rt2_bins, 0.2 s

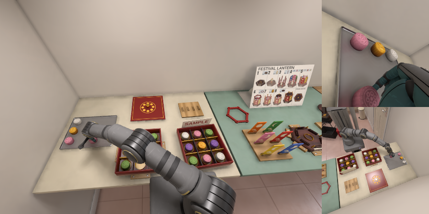R 434 532 32, 0 0 -100, 69 73 0, 22, tips 13 14 104, 13 62 105, 5 36 60. Base. Head -5 48. Camera 19 154 731, 67 -6 -74, -8 -100 0

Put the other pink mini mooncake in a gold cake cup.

0 127 126 139 128 128 130 234 127 124 129 127 132 130 128 128 126 128 128 128 128 128
